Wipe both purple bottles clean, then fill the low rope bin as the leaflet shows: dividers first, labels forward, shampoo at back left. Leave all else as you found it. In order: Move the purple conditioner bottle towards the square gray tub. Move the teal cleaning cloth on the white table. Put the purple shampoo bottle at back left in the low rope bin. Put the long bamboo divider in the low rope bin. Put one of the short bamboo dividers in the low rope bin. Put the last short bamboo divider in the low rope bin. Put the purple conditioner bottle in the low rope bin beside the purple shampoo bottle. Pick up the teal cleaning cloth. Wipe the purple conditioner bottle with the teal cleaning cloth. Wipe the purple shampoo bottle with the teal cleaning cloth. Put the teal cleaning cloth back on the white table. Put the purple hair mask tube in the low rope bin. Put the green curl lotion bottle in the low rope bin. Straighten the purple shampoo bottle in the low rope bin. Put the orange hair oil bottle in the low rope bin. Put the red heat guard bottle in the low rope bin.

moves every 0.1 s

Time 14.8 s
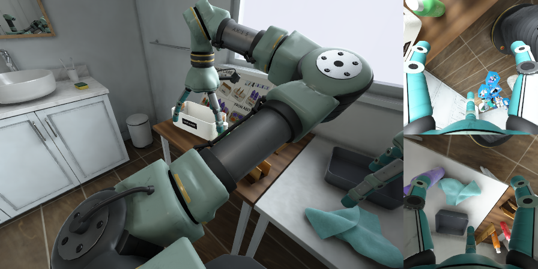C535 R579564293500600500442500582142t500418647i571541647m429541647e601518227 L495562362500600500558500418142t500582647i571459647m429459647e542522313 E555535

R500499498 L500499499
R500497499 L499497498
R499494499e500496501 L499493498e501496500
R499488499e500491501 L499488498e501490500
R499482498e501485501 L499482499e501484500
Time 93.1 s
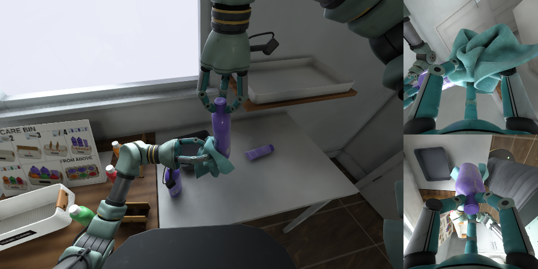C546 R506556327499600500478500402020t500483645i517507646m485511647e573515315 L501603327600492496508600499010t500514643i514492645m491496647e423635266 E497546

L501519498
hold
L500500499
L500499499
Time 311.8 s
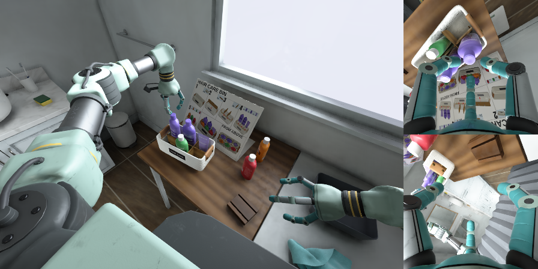C546 R558628303429562533461505408105t500440647i552530647m448530646e630582220 L459621410500600500426500567042t500529646i525485646m475486646e425558347 E530546

L499529496501503500500
L498531496
L499524497
L500514498500501500500
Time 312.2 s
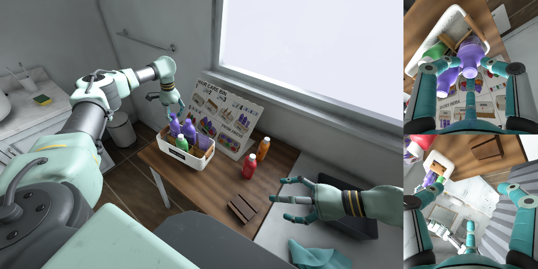C546 R558627303429562533461505408105t500440647i552530647m448530646e630582220 L459631409500600501428500569042t500529646i525485646m475486646e425562346 E530546

hold
hold
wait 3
L499497498
hold
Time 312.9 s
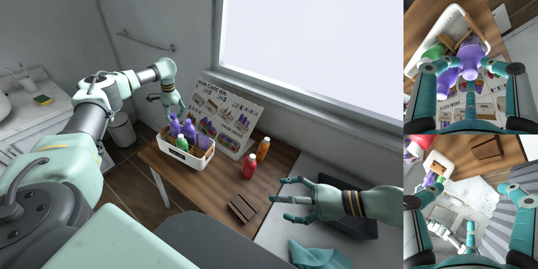C546 R558627303429562533461505408105t500440647i552530647m448530646e630582220 L459632409500600500428500570042t500529646i525485646m475486646e425563346 E530546

hold
hold
Lt500497500i497502500m503502500
Lt500496500i496503500m504502500
Lt500496500m504502500
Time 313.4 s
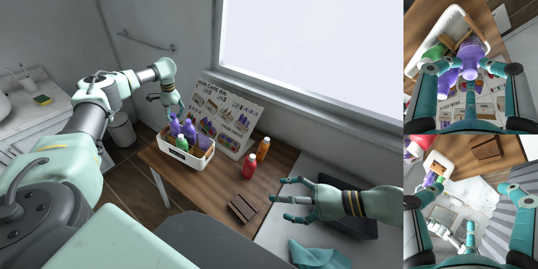C546 R558627303429562533461505408105t500440647i552530647m448530646e630582220 L459632409500600500428500570035t500525646i522487647m478487646e425563346 E530546

Lt500496500i496502500m504502500
Lt500496500i496502500m504503500
Lt500496500i496502500m504503500
Lt500496500i496502500m504503500
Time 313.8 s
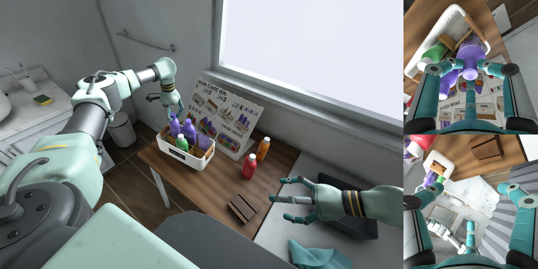C546 R558627303429562533461505408105t500440647i552530647m448530646e630582220 L459632409500600500428500570026t500521646i519489647m481490647e425563346 E530546

Lt500496500i499500500m500499500
Lt500496501m500499500
Lt500496498i492504496m508505496
Lt500487493i480512489m521513488
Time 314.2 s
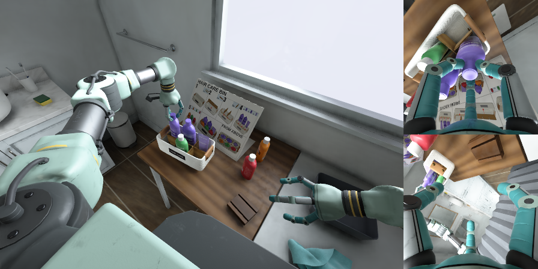C546 R558627303429562533461505408105t500440647i552530647m448530646e630582220 L459632409500600500428500570023t500518646i518489646m482490647e425563346 E530546

Lt500483490i475515485m526515484
Lm524513486
L500496498m524513485
L501494498500497501500t500483491i475514485m524513485
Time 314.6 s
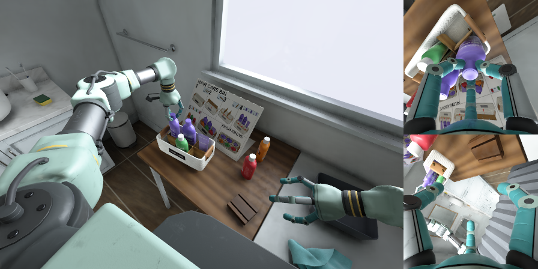C546 R558627303429562533461505408105t500440647i552530647m448530646e630582220 L459632409500600500428500570021t500517646i517490646m483491646e425563346 E530546

L502493498500486501500t500482490i475514484m525513484
L504494499500474500500t500480488i472515481m528515481
L504496498500465500500t500478487i469517478m530516479
L504498498500464500500t500477486i468518477m531517477
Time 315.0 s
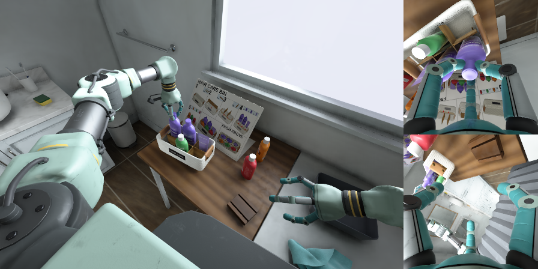C546 R558627303429562533461505408105t500440647i552530647m448530646e630582219 L460631409500600500410500544021t500517645i517490646m484491646e426562347 E530546

L503499498500475500500
L501500499
L500499498500496500500
L500499498
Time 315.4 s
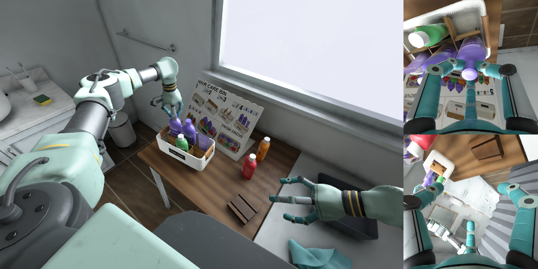C546 R558627303429562533461505408105t500440647i552530647m448530646e630582219 L460632409500600500404500528021t500517645i517490646m484491646e427562347 E530546

hold
hold
L500497498
L500498498t500483491i475514484m525513485
Lt500494497i491505496m509505496
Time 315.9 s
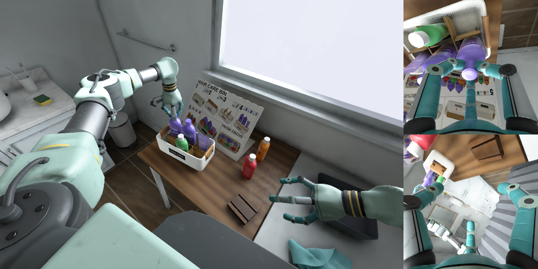C546 R558627303429562533461505408105t500440647i552530647m448530646e630582219 L460632409500600500404500528021t500517645i517490646m484491646e427562347 E530546

Lt500501500i501500500m499500500
Lt500502500i502499500m498499500
Lt500502500i502498500m498498500
Lt500503500i503498500m497498500
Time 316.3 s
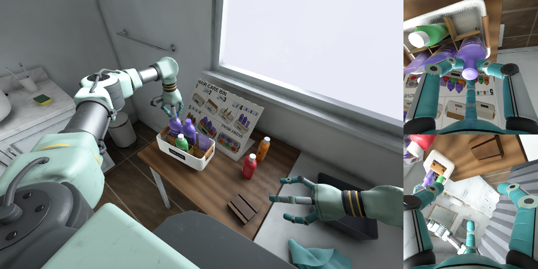C546 R558627303429562533461505408105t500440647i552530647m448530646e630582220 L460632409500600500404500528027t500520646i520489646m481489646e427562347 E530546

Lt500506500i504497500m496497500
Lt500507500i503498500
Lt500506500i502499500
Lt500502501
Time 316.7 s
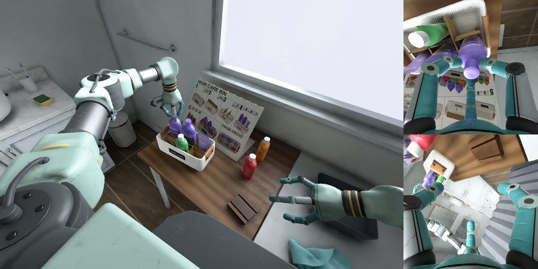C546 R558627303429562533461505408105t500440647i552530647m448530646e630582220 L460632409500600500404500528038t500528647i523487647m477487646e427562347 E530546

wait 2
L500496498t500499500
L500483498
L499468497
L495458490
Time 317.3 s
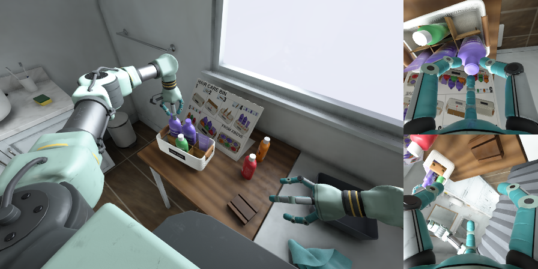C546 R558627303429562533461505408105t500440647i552530647m448530646e630582219 L460627409500600500404500528037t500527647i523487647m477487646e426560347 E530546

L490456481e476475494
L484456472
L482459468
L486471475
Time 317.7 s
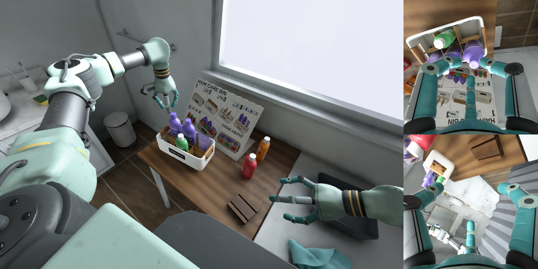C546 R558627303429562533461505408105t500440647i552530647m448530646e630582220 L456612401500600500404500528037t500527647i523487647m477487646e414551343 E530546

hold
hold
hold
hold
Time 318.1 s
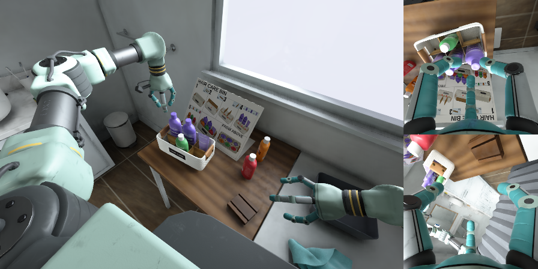C546 R558627303429562533461505408105t500440647i552530647m448530646e630582220 L454608398500600500404500528037t500527647i523487647m477487646e411549342 E530546

hold
hold
B500500496
B500500486
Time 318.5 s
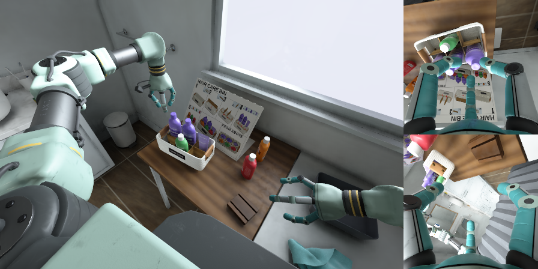C546 R558627303429562533461505408105t500440647i552530647m448530646e630582220 L454608398500600500404500528037t500527647i523487647m477487646e411549342 E530546

L501498498 B500501472
B500501458
B501501446
B501501437
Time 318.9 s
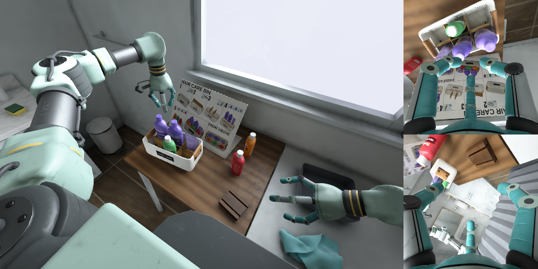C546 R558627303429562533461505408105t500440647i552530647m448530646e630582220 L454609398500600500404500528037t500527647i523487647m477487646e412549342 E530546

B501501430
B500501427
B500501427
B500502431
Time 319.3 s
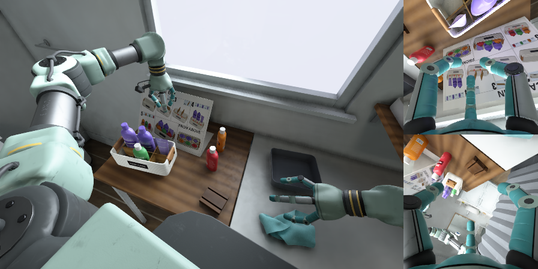C546 R558627303429562533461505408105t500440647i552530647m448530646e630582219 L454608398500600500404500528037t500527647i523487647m477487646e411549341 E530546

B501502437
B501501447
B500500459
B500500474
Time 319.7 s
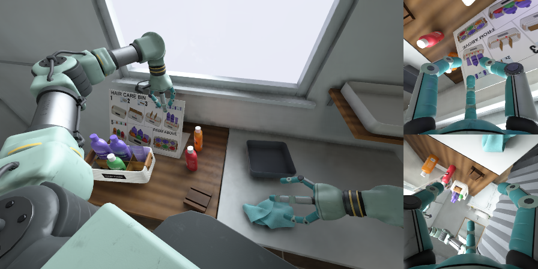C546 R558627303429562533461505408105t500440647i552530647m448530646e630582220 L454608398500600500404500528037t500527647i523487647m477487646e411549341 E530546

B500500488
hold
hold
hold
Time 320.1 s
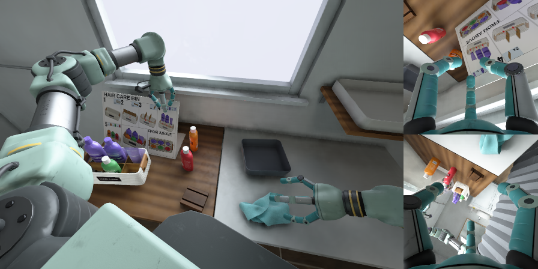C546 R558627303429562533461505408105t500440647i552530647m448530646e630582220 L454608398500600500404500528037t500527647i523487647m477487646e411549342 E530546

hold
hold
hold
hold
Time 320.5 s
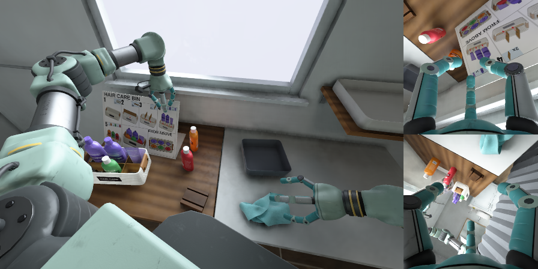C546 R558627303429562533461505408105t500440647i552530647m448530646e630582220 L454608398500600500404500528037t500527647i523487647m477487646e411549342 E530546

hold
hold
L517503499500496500500t500502500i502499500m498499500
L535508500500491500500
L546519500500486500500m498499500
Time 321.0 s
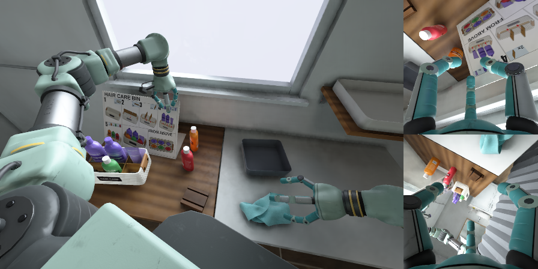C546 R558627303429562533461505408105t500440647i552530647m448530646e630582220 L460610398500600500403500524040t500528647i524486647m476486646e415549343 E530546

L544528500501483500500
L541535499501482500500
L539537499501483500500
L537538499500485500500
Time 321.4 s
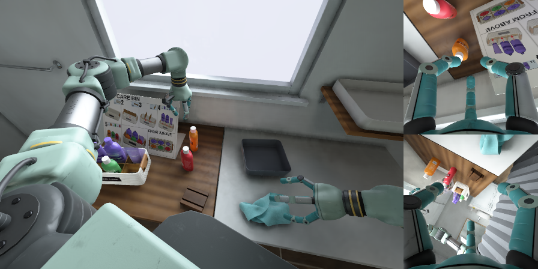C546 R558627303429562533461505408105t500440647i552530647m448530646e629582220 L474621399500600500400500502042t500529647i525486647m475486646e426554347 E530546

L534537500500487500500
L524525499
L512511499501496500500
hold
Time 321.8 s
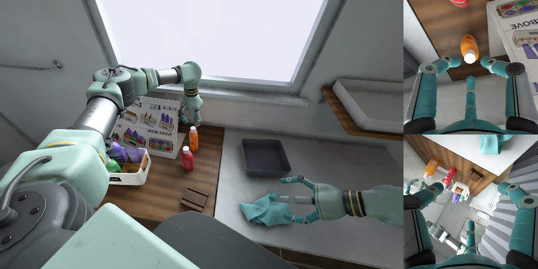C546 R558627303429562533461505408105t500440647i552530647m448530646e629582219 L484632399499600500400499491042t500529647i525486647m475486646e435559349 E530546

hold
hold
hold
hold
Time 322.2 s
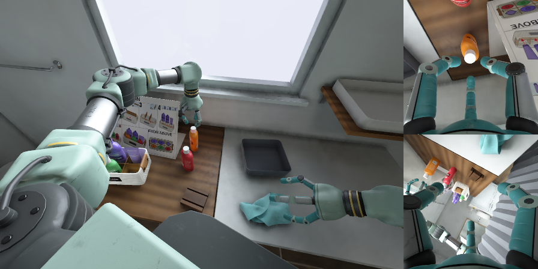C546 R558627303429562533461505408105t500440647i552530647m448530646e630582220 L484632399500600500400500490042t500529647i525486647m475486646e436559349 E530546

L500499499
L500499499
hold
hold
L499509498
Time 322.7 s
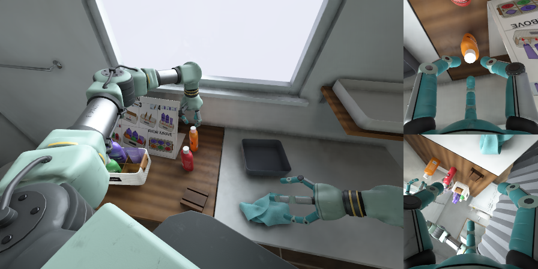C546 R558627303429562533461505408105t500440647i552530647m448530646e630582220 L484632399500600500400500490042t500529647i525486647m475486646e436560349 E530546

L499519497500500499500
L499525497
L499524498
L499522498
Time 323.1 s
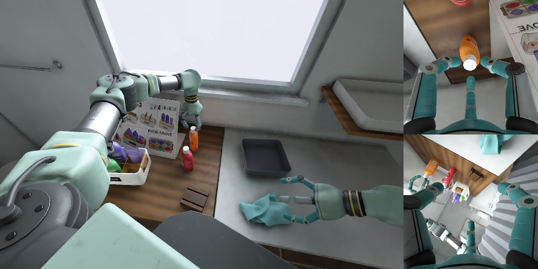C546 R558627303429562533461505408105t500440647i552530647m448530646e630582220 L484640399500600500400500490042t500529647i525486647m475486646e436564349 E530546

L500520498
L500513498
hold
hold
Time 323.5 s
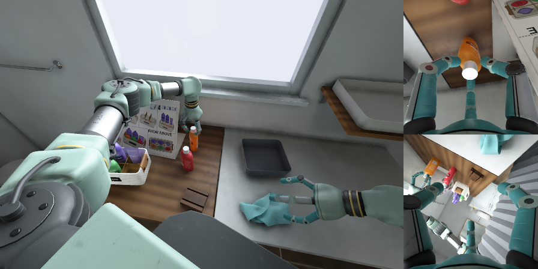C546 R558627303429562533461505408105t500440647i552530647m448530646e630582220 L484646399500600500400500491042t500529647i525486647m475486646e437567348 E530546

hold
Lt500496500i496502500m503502500
Lt500495500m504502500
Lt500495500i496503500m504502500
Lt500495500i496503500m504502500
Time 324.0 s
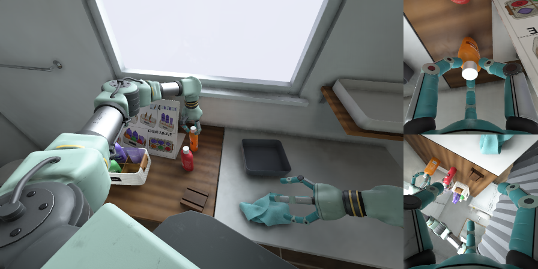C546 R558627303429562533461505408105t500440647i552530647m448530646e630582220 L484646399500600500400500491034t500524647i522488647m478487647e437567348 E530546

Lt500495500i496503500m504502500
Lt500495500i495502500m504502500
Lt500495500i495502500m504502500
Lt500495500i499500500m504503500
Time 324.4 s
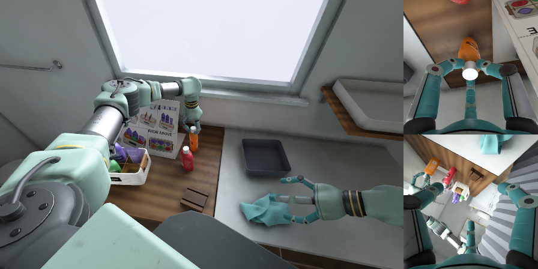C546 R558627303429562533461505408105t500440647i552530647m448530646e630582220 L484646399500600500400500490024t500519647i518490647m482489647e437567348 E530546

Lt500495498i493504497m506504497
Lt500486492i480512488m518511489
Lt500481489i475515483m523514484
Lt500482490i476514485m523513486
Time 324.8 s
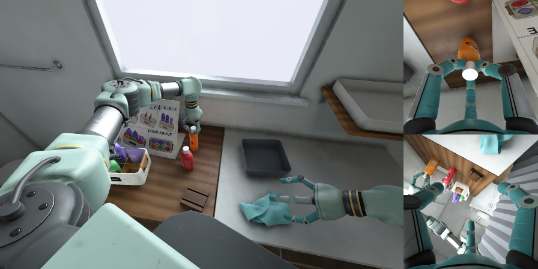C546 R558627303429562533461505408105t500440647i552530647m448530646e630582220 L484646399500600500400500490020t500517646i516491646m483491646e437567348 E530546

Li477513486
L500497498
L500494498
L500488498
L499479499e501488502
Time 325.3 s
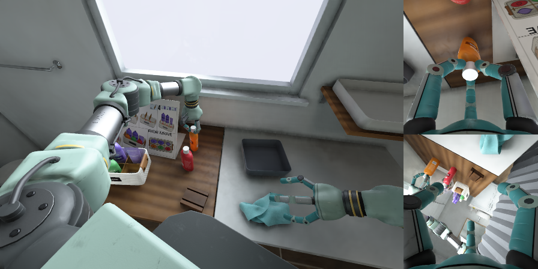C546 R558627303429562533461505408105t500440647i552530647m448530646e630582220 L484645399500600500400500490020t500517646i516491646m484490646e437567348 E530546

L499467499e499480502
L499458499t500482490i476513485m524513485
L500466498t500479488i473515482m527515482
L500481498500500501500t500477487i470516479m529517479
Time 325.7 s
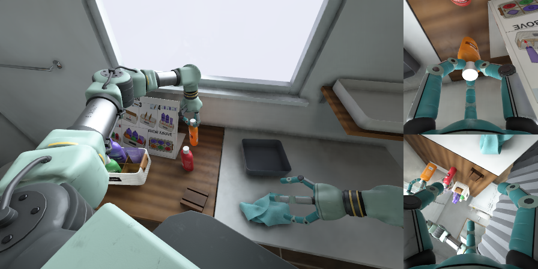C546 R558627303429562533461505408105t500440647i552530647m448530646e630582220 L484633399501600500400501490020t500517646i516491646m484490646e435559349 E530546

Lt500476486i469517477m531518477
hold
Lm531517477
L499494498
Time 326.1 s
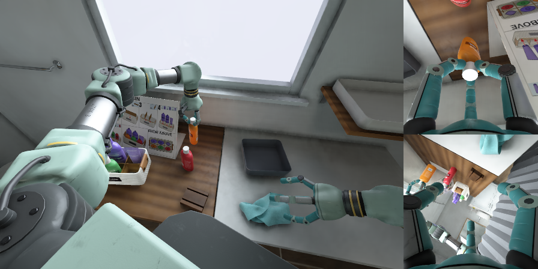C546 R558627303429562533461505408105t500440647i552530647m448530646e630582220 L484632399500600500400500490020t500516646i516491646m484490646e435559349 E530546

L499474498
L499453498
L497440496500499500500
L493440493500498500500
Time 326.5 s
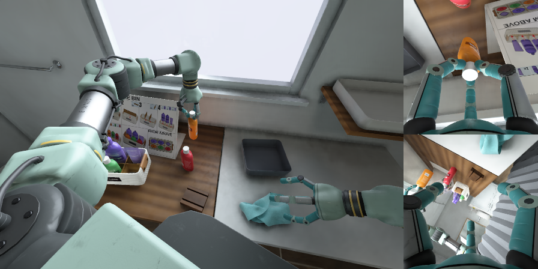C546 R558627303429562533461505408105t500440647i552530647m448530646e630582219 L483619399500600500400500490020t500516646i516491646m484490646e433552349 E530546

L488446489500495500500
L482452485500493500500
L476461480500491500500
L470468476500490500500
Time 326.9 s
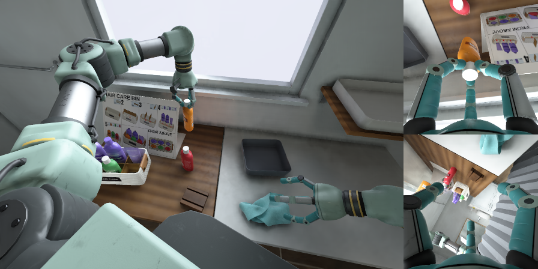C546 R558627303429562533461505408105t500440647i552530647m448530646e630582220 L478602394500600501402500483020t500516646i516491646m484490646e425543346 E530546

L465475472500487500500
L460481468499485500500
L454489463499482500500
L450494460499481500500
